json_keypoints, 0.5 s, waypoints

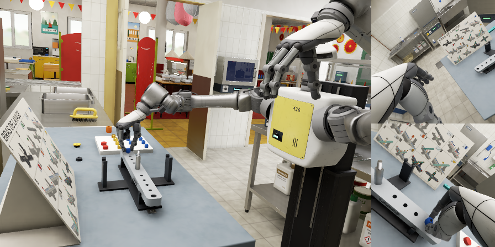R 732 -164 76, -1 1 -100, 100 10 -1, 4, tips 16 36 134, 18 63 136, 7 49 67, -12 47 60. L 539 439 386, 0 0 -100, -100 0 0, 104, tips 9 10 133, 25 -112 135, 7 -113 135, -11 -113 131. Base. Camera 964 911 440, -39 -89 -23, -92 38 9
{"right": {"points": [732.7, -164.5, 196.2, 720.0, -164.9, 76.3, 743.7, -162.6, 76.1], "thumb": [16.2, 36.0, 133.9], "index": [17.7, 63.3, 135.8], "middle": [7.1, 48.5, 67.5], "ring": [-11.5, 46.9, 60.3]}, "left": {"points": [538.8, 439.1, 505.7, 476.7, 438.9, 385.8, 600.4, 438.9, 385.5], "thumb": [8.8, 9.9, 133.1], "index": [24.9, -112.5, 134.8], "middle": [6.5, -112.6, 135.3], "ring": [-11.3, -113.2, 131.3]}, "base": [0.0, 0.0, 0.000]}

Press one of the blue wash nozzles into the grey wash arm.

{"right": {"points": [732.5, -163.9, 198.8, 722.4, -164.9, 78.9, 742.2, -162.8, 78.8], "thumb": [23.1, 56.6, 126.9], "index": [20.8, 41.5, 127.0], "middle": [7.1, 48.6, 67.5], "ring": [-11.6, 46.9, 60.4]}, "left": {"points": [539.2, 438.8, 505.5, 477.2, 438.6, 385.7, 600.9, 438.7, 385.4]}, "base": [0.0, -0.1, 0.000]}
